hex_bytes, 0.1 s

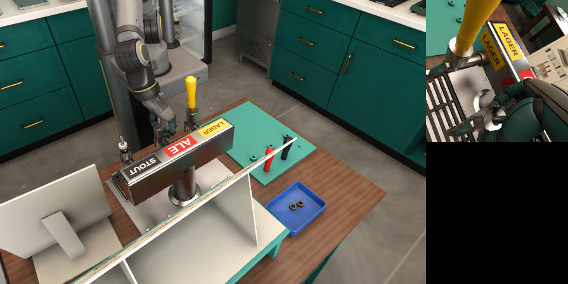R -136 544 598, -27 95 16, 82 31 -47, 32, tips 13 17 104, 20 61 105, 6 61 105. Base. Camera 747, 1 71 71, 100 -2 0

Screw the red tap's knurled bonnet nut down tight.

7F58018007F68CDA89C9A800800800800800800800800800800800800
